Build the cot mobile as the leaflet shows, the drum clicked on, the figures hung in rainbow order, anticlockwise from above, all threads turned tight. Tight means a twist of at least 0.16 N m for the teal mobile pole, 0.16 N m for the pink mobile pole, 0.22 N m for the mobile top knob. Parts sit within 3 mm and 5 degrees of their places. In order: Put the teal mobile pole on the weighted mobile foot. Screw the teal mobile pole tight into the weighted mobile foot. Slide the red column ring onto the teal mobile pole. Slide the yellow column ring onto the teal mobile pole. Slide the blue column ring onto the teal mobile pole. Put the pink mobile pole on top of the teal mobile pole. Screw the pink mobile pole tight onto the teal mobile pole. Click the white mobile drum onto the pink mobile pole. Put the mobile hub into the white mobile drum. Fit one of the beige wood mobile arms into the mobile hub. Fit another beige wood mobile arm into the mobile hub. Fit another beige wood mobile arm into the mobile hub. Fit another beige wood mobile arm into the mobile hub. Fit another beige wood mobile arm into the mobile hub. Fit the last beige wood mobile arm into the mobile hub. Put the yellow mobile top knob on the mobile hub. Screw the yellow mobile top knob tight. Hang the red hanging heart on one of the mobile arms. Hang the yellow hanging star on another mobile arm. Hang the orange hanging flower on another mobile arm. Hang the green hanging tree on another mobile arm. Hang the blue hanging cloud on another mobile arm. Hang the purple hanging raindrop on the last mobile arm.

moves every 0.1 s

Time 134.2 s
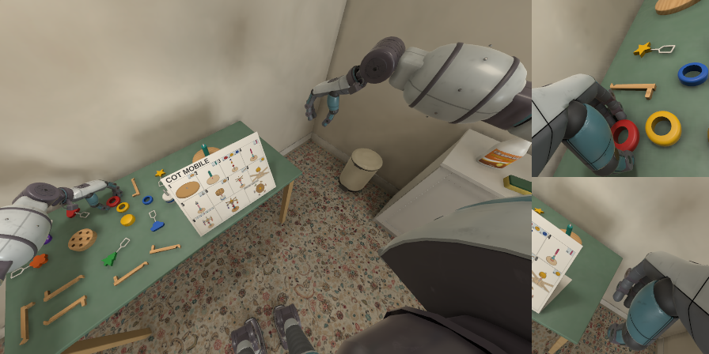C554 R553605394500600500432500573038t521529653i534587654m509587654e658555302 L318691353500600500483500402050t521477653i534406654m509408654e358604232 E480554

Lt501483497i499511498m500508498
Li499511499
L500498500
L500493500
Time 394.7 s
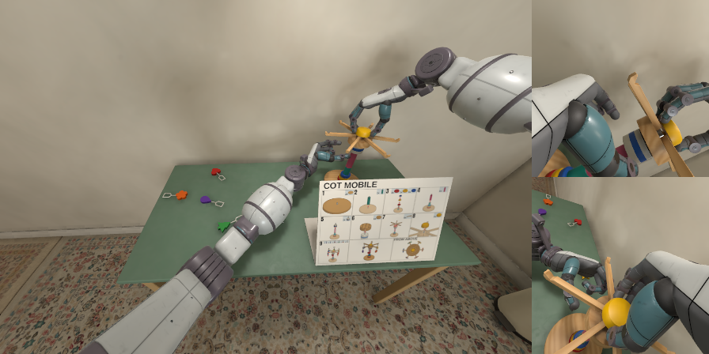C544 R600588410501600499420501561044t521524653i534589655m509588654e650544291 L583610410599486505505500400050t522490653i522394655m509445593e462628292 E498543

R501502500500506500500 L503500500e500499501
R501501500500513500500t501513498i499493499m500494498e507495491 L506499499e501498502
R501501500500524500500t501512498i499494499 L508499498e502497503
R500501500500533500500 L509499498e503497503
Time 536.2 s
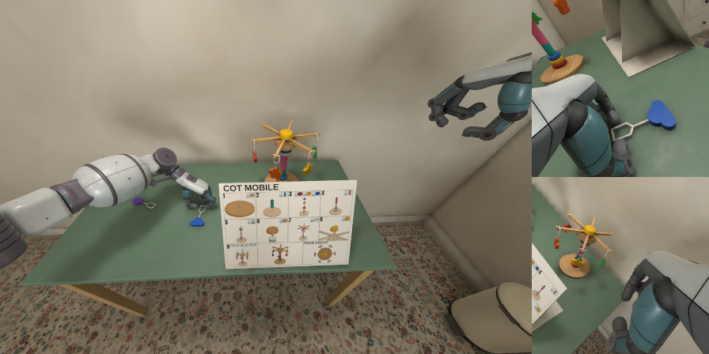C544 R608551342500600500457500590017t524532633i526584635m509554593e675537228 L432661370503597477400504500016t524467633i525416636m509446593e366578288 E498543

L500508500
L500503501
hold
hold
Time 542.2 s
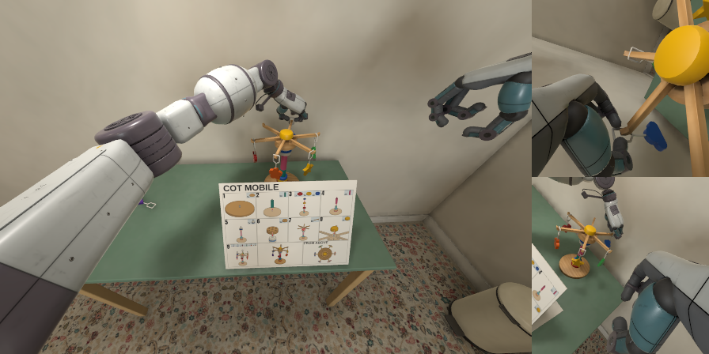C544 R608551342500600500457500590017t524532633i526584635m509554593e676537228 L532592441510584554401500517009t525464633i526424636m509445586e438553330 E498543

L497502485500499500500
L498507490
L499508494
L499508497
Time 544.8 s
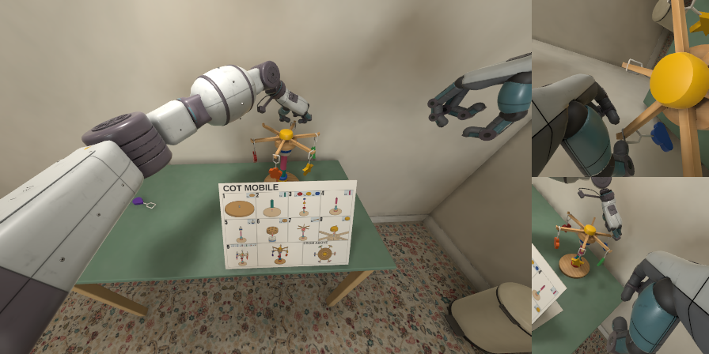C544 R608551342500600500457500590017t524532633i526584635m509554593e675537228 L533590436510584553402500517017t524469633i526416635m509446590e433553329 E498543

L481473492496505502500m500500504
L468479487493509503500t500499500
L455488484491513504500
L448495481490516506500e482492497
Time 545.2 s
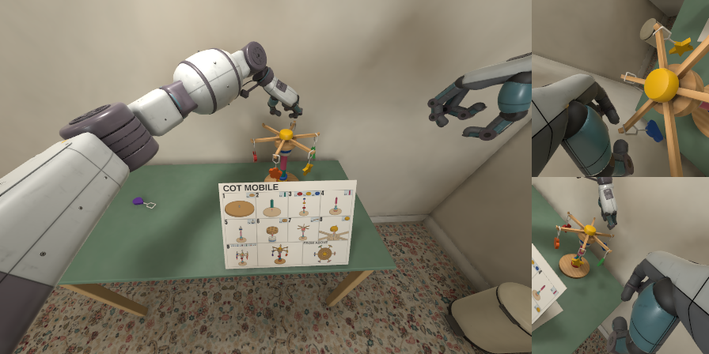C544 R608551342500600500457500590017t524532633i526584635m509554593e675537228 L520583431513589544405498531016t524468633i525416635m509446592e427548329 E498543

L444500479489518506500e483491497
L444502478488518507500
L445506478488517507500
L446510478489517507500
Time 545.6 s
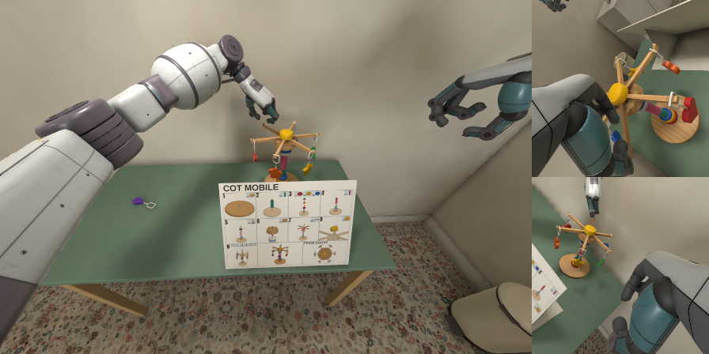C544 R608551342500600500457500590017t524532633i526584635m509554593e675537228 L498584421514595528415496553016t524468633i525416635m509446592e420546328 E498543

L446515478489517508500e493499498
L447517479489518508500e496497498
L448519479489517508500e497498499
L449521479490517508500e496502499
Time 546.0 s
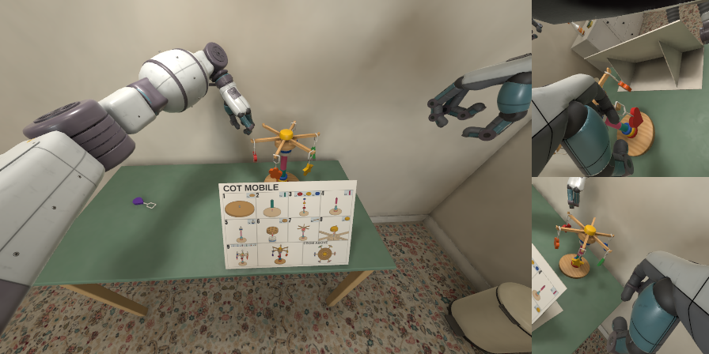C544 R608551342500600500457500590017t524532633i526584635m509554593e675537228 L477591412510599513431497572016t524468633i525416635m509446592e416546326 E498543

L450523479490517509500e496503498
L450524479491517509500
L451526479492516510500e490502497
L451527479492516510500e488493496
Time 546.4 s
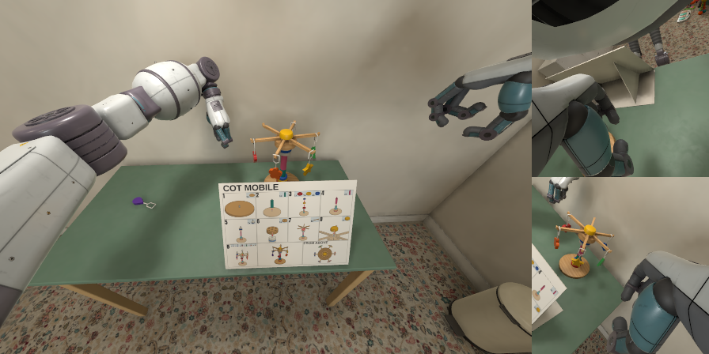C544 R608551342500600500457500590017t524532633i526584635m509554593e675537228 L456601403500600501450499586016t524468633i525416635m509446592e412548325 E498543

L452528480493516510500e488485497
L452529480493516510500e488484496
L454530479494516510500e488481496
L453531479495516510500e486486495
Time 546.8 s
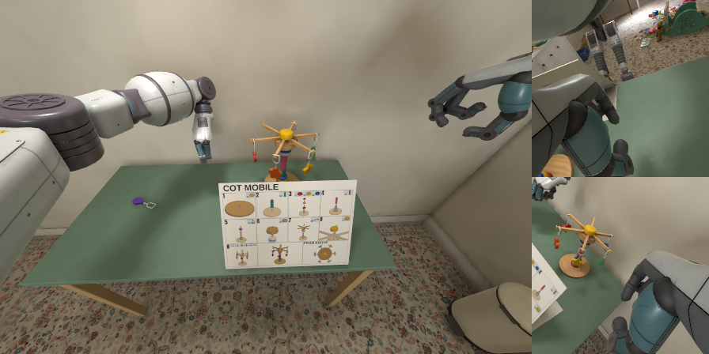C544 R608551342500600500457500590017t524532633i526584635m509554593e675537228 L437612394486599494470501595016t524468633i525416635m509446592e406542323 E498543

L453530480496515510500e484494494
L454532480496515509500e484494492
L454533479497515510500e483496493
L454532479498516510500e481498492
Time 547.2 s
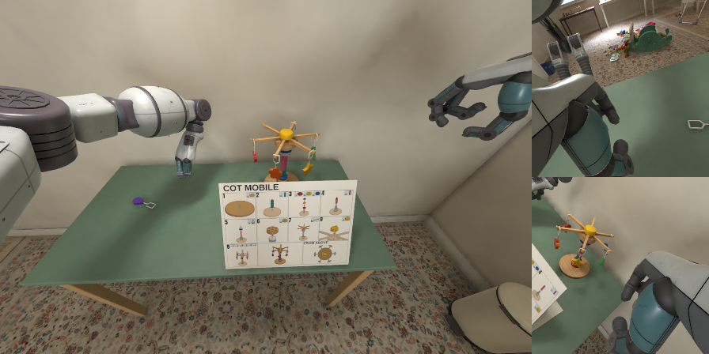C544 R608551342500600500457500590017t524532633i526584635m509554593e675537228 L418625386472596494491503600016t524468633i525416635m509446592e400538320 E498543

L455532479499515510500e478502489
L455532479499515510500e478503488
L455532479500515509500e476505487
L455532479501516509500
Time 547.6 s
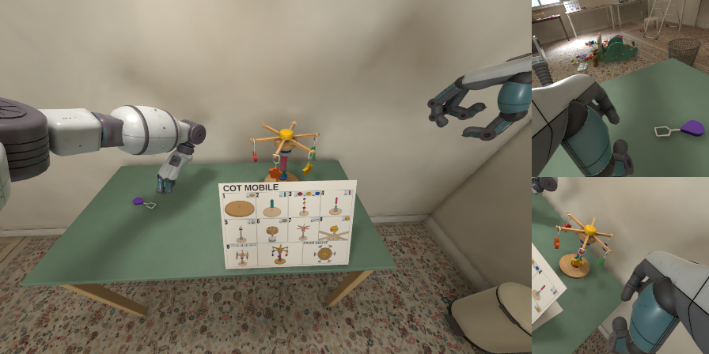C544 R608551342500600500457500590017t524532633i526584635m509554593e675537228 L398638378460592501512504599016t524468633i525416635m509446592e390540315 E498543

L456530480502515509500
L459528481502514508500
L468521486502511506500
L479514491502507504500
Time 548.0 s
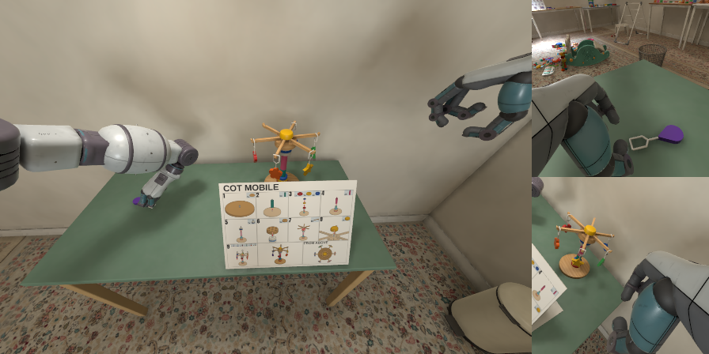C544 R608551342500600500457500590017t524532633i526584635m509554593e675537228 L383648371453587512529503596016t524468633i525416635m509446592e381542309 E498543

L491507496501503502500
L497502498500501501500
hold
hold
hold
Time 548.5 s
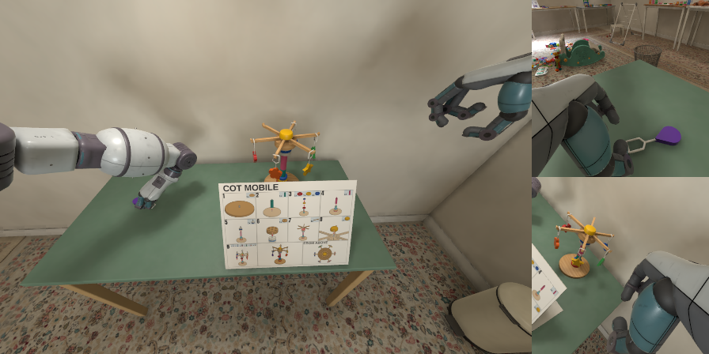C544 R608551342500600500457500590017t524532633i526584635m509554593e675537228 L381649370452587513531503595016t524468633i525416635m509446592e379542308 E498543

L495508503
L490516505
L485525507
L484527508
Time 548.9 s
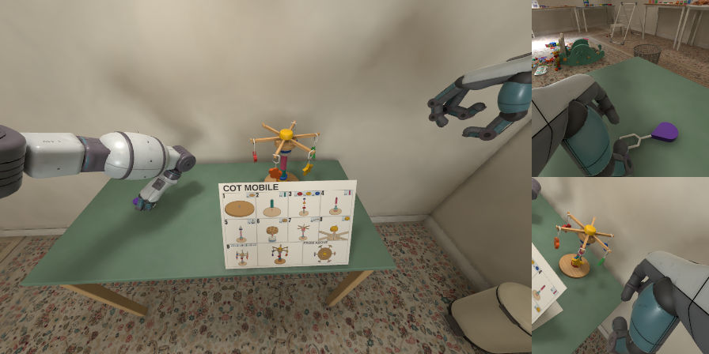C544 R608551342500600500457500590017t524532633i526584635m509554593e675537228 L378654372452587512530503595016t524468633i525416635m509446592e380546309 E498543

L488525506
L495519503
L499512500
L500507500
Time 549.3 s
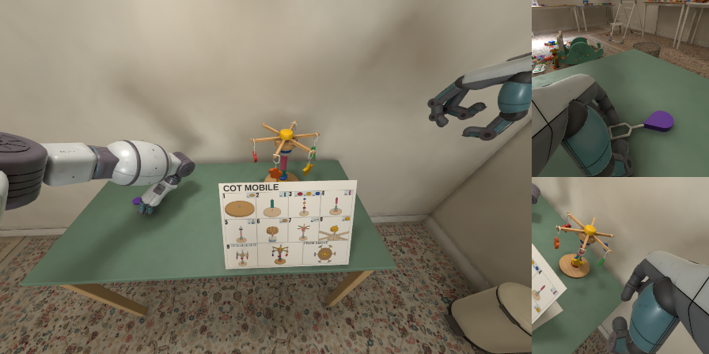C544 R608551342500600500457500590017t524532633i526584635m509554593e675537228 L375662374452587512530503595016t525467633i525416635m509446592e382552310 E498543

hold
hold
L499504499
Lt498501501e503499503
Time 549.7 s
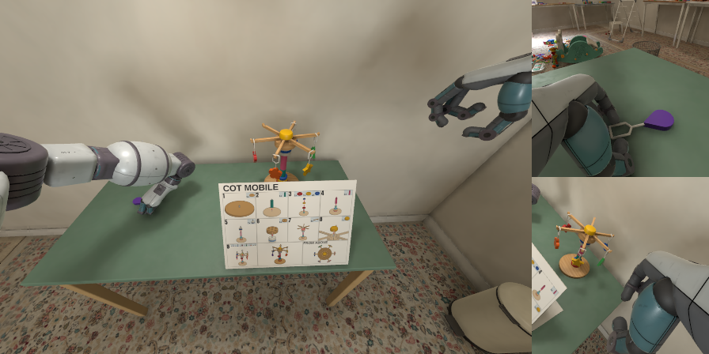C544 R608551342500600500457500590017t524532633i526584635m509554593e675537229 L375663374452587513531503595015t525467632i525416635m509446592e382552310 E498543

hold
hold
hold
L499502499t498498501i500503500
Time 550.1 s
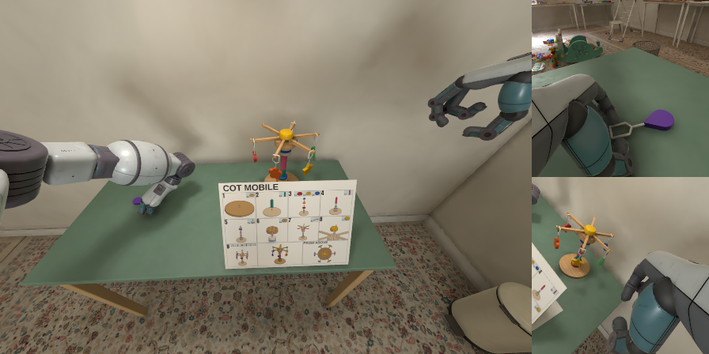C544 R608551342500600500457500590017t524532633i526584635m509554593e675537229 L375662374452586513531502595015t525467632i525416635m509446592e383551310 E498543

L499501499t499494501i501507501
Lt499491501i501509501
Lt499500500i500500499
Lt499500499i500500498m500500497
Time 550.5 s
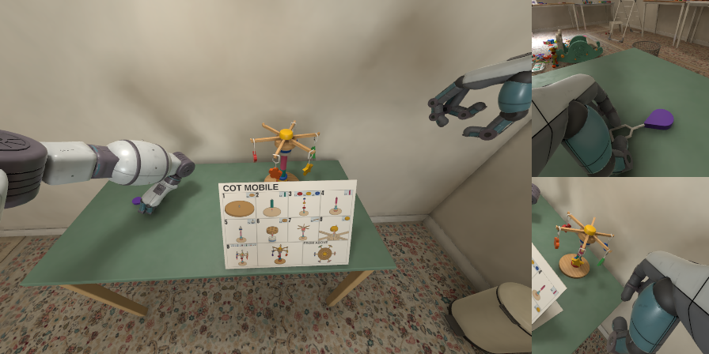C544 R608551342500600500457500590017t524532633i526584635m509554593e675537228 L375662374452587513531503595008t525462633i526421635m509446592e383551310 E498543

Lt499500499m500500496
Li500502500
L500500499m500500496
L500497499t499499500
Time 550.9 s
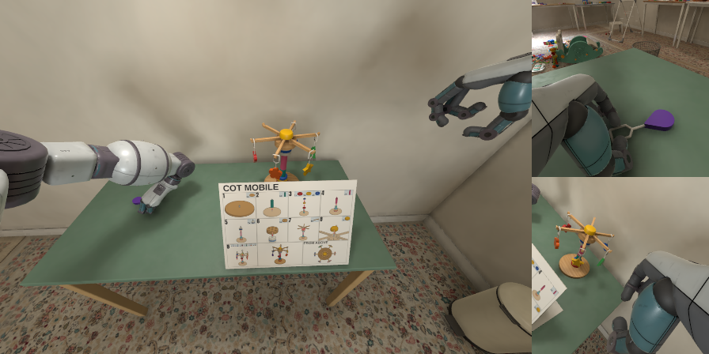C544 R608551342500600500457500590017t524532633i526584635m509554593e675537228 L375662374452587513531503595008t525462633i526422635m509446587e383551310 E498543

L500491500
L500476500t500498500i500501500
L501462500500499500500
L505454502501497498500m500500499e489472493
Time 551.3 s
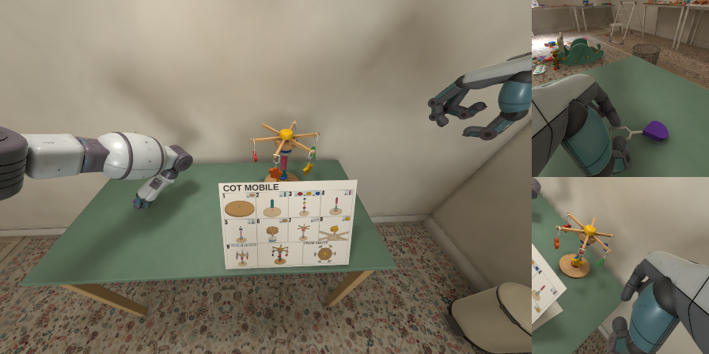C544 R608551342500600500457500590017t524532633i526584635m509554593e675537228 L375651374452587513530503595008t524462633i526422635m509446586e380546308 E498543

L512454506503494496500i500502499e493475496
L524460513506488493500e498481498
L535469519509482489500e503490502
L541475524512477487500e506494504
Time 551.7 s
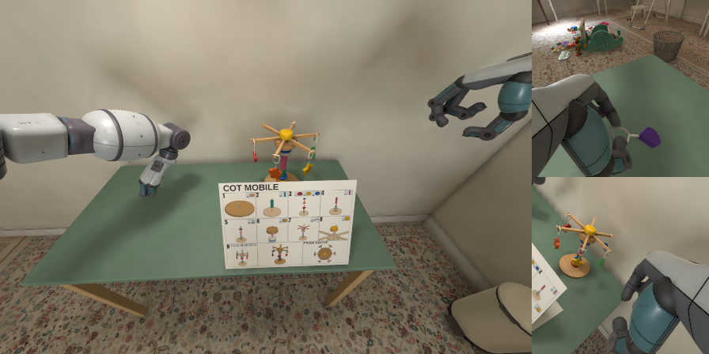C544 R608551342500600500457500590017t524532633i526584635m509554593e675537228 L386637379459590513511490599008t524462633i526422635m509446585e378538308 E498543

L543475526513475487500e507495505
L544475527514474488500e507495505
L543473528514474488500
L542472529514473489500
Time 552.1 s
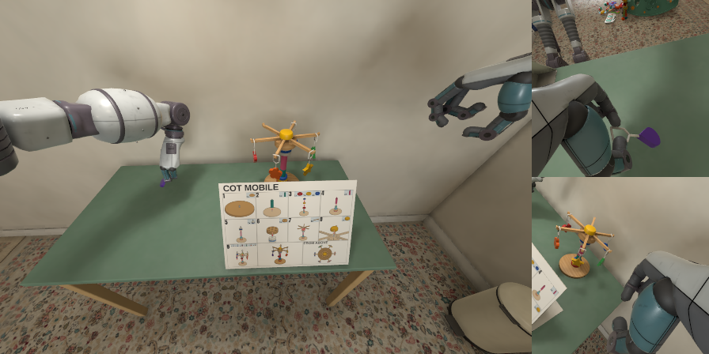C544 R608551342500600500457500590017t524532633i526584635m509554593e675537228 L404626391468593518473473592008t524462633i526422635m509446585e381536310 E498543

L541471529514473490500
L541472530514473491500e505492503
L541471531514472491500e506489504
L542471531514472491500e505490503
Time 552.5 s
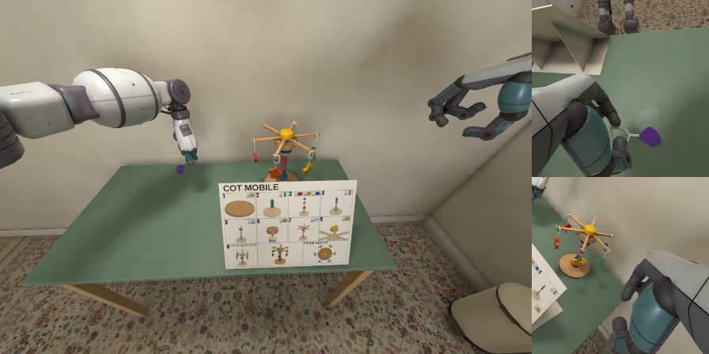C544 R608551342500600500457500590017t524532633i526584635m509554593e675537228 L421614403471593523437463569008t524462633i526422635m509446585e384533311 E498543

L541472530513472492500e505491502
L542472531513471492500e506492503
L543473531513471492500e507489503
L544476530513471491500e506489502
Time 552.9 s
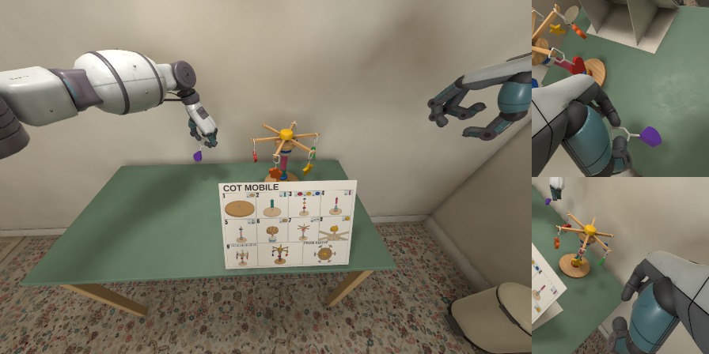C544 R608551342500600500457500590017t524532633i526584635m509554593e675536228 L438603415469591527413461531008t524462633i526422635m509446585e387529313 E498543

L545477530513471491500e508488503
L547479529514472491500e510488505
L550482528514472491500e512488505
L551487526514473490500e514488506
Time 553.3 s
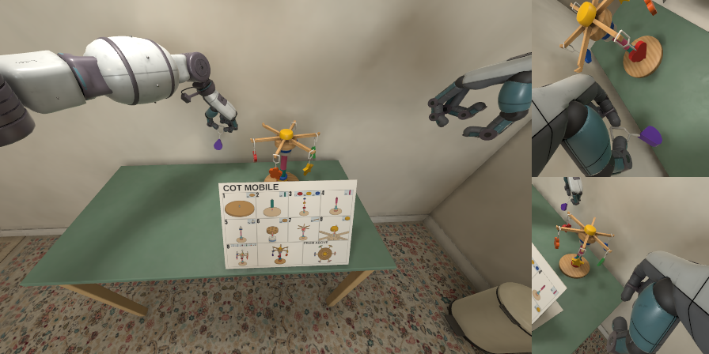C544 R608551341500600500457500590017t524532633i526584635m509554593e675536228 L456595427468590530405470488008t524462633i526422635m509446585e392524315 E498543

L553488525515474490500e517486507
L553493522515475490500e520484507
L553497518515477490500e524482508
L551500516515479491500e526487509
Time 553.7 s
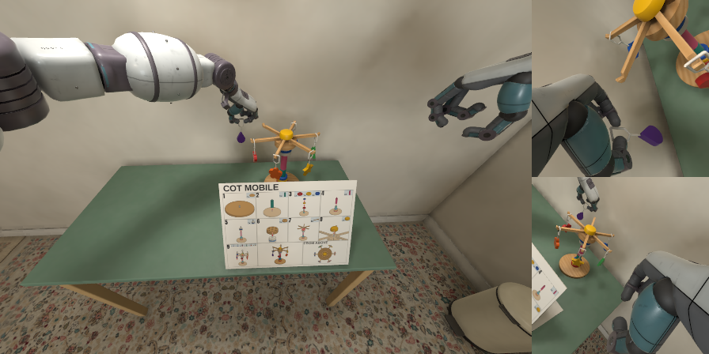C544 R608551342500600500457500590017t524532633i526584635m509554593e675536228 L477592436468588535413488452008t524462633i526422635m509446585e401518319 E498543

L549502514515481492500e526499511
L541504511513485494500e521506509
L529504507510490496500e515508507
L516502504506495498500e509502503
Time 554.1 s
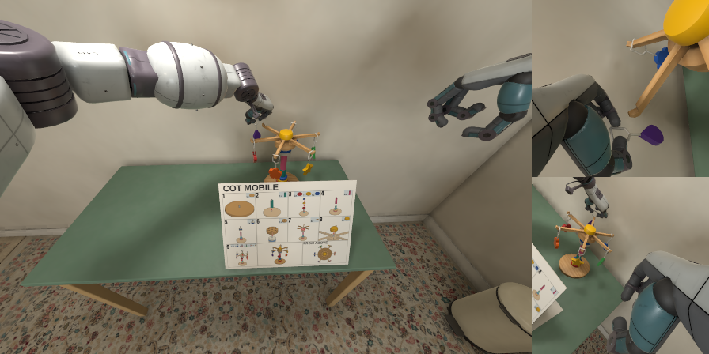C544 R608551342500600500457500590017t524532633i526584635m509554593e675536228 L492593440466584542424502435008t524462633i526422635m509446585e410518322 E498543

hold
hold
hold
hold
hold
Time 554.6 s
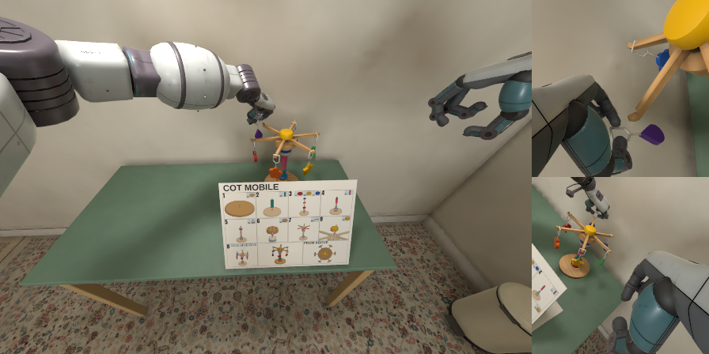C544 R608551341500600500457500590017t524532633i526584635m509554593e675536228 L492592440467584543424503435008t524462633i526422635m509446585e412518323 E498543

L504501497500498501500
L508502492499496501500
L513502487498494502500
L515502485498494502500
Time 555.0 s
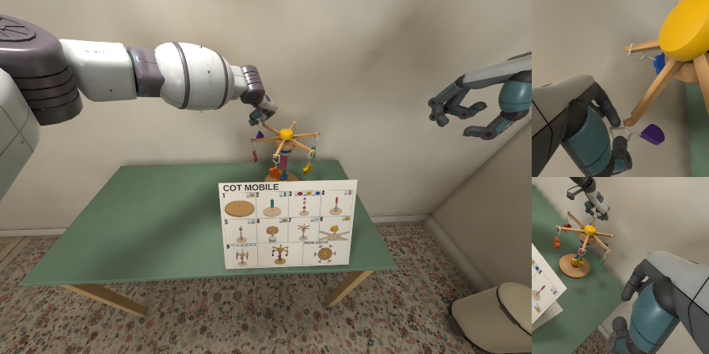C544 R608551341500600500457500590017t524532633i526584635m509554593e675536228 L495593437464584540427501431008t524462633i526422635m509446585e414517323 E498543

L514501486499496502500
L511501488
L508503491500499500500
L506505493
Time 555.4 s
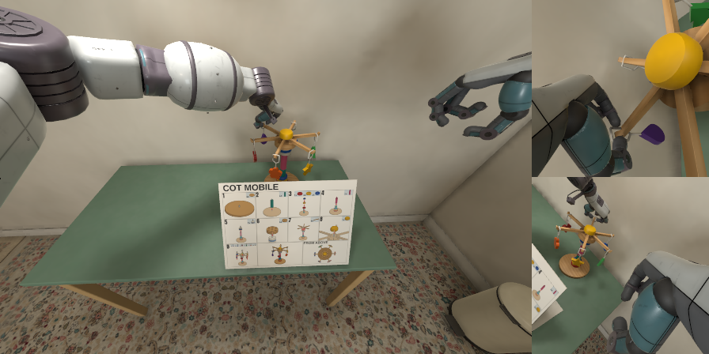C544 R608551341500600500457500590017t524532633i526584635m509554593e675536228 L499594432461584538430500429008t524462633i526422635m509446585e416516324 E498543

L504507495
L503507497
L502506499e503500501
L501504499
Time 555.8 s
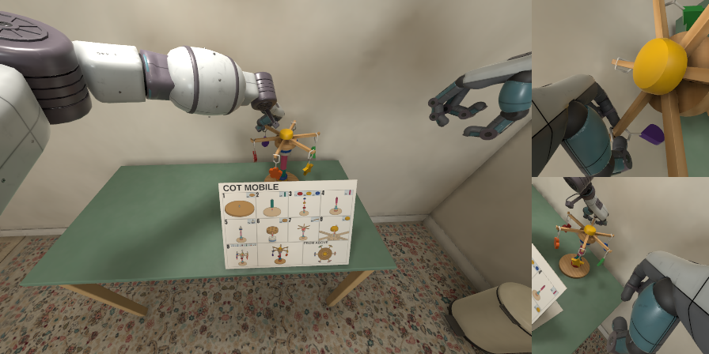C544 R608551341500600500457500590017t524532633i526584635m509554593e675536228 L501597431461584538430500428008t524462633i526422635m509446585e417517324 E498543

L500502500
hold
hold
hold
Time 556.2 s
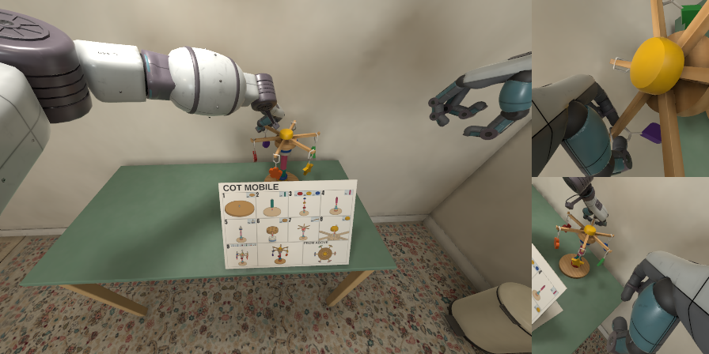C544 R608551341500600500457500590017t524532633i526584635m509554593e675536228 L501597431461584538430500428008t524462633i526422635m509446585e417517324 E498543

L502500502t501496499i500504499
L504500504t502494498i501506498m500499497
L504500503m500500496
Lt501493497
